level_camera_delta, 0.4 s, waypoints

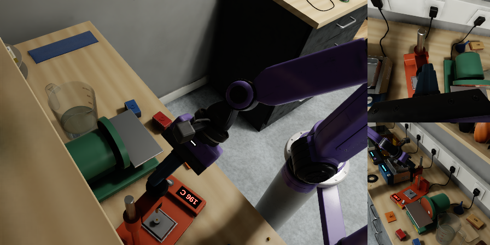R -12 511 259, -62 71 -33, -70 -29 66, 0. Camera 763, 6 79 60, 100 -7 0

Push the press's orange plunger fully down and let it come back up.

R498515499500500500500
